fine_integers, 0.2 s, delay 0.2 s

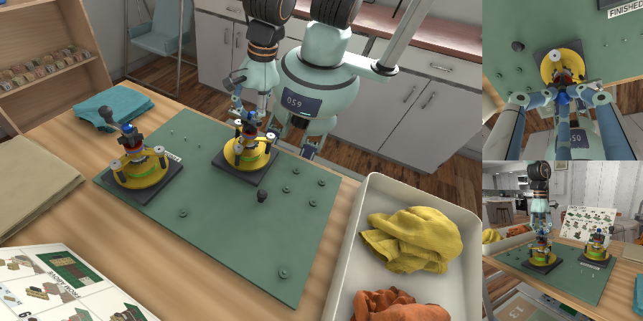R 372 -51 187, 1 0 -100, -72 -69 0, 17, tips 0 -17 145, 16 6 146, -12 11 145. Base. Camera 821 136 553, -60 -27 -75, -49 87 8
37217,-5094,18741,28919,-12272,129,1730,0,-1657,14513,1599,606,14565,-1238,1058,14489,0,0,0

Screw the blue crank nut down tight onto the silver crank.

37284,-5168,18841,28370,-13480,126,1854,100,942,12913,-2202,-492,11665,1263,-1534,11990,1,9,2
